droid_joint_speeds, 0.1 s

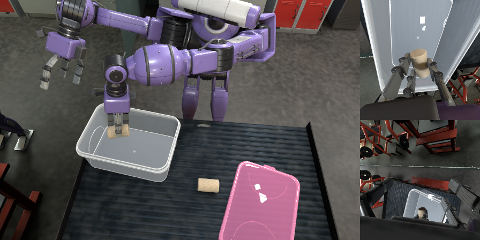R joints 142 117 -81 106 83 -97 -65, 504 -523 293, 52 -32 -79, -82 8 -57, 128. L joints 143 5 -83 46 -73 85 -3, 557 -334 141, 20 -10 -97, 95 26 17, 39. Torso joints 447. Camera 1069 -71 932, -58 -5 -81, -9 100 0

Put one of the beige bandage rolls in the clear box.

[0.00, 0.00, 0.00, 0.00, 0.00, 0.00, 0.00, 0.00, -0.31, 0.07, -0.16, 0.30, -0.18, -0.31, 0.13, 0.72, 0.000]
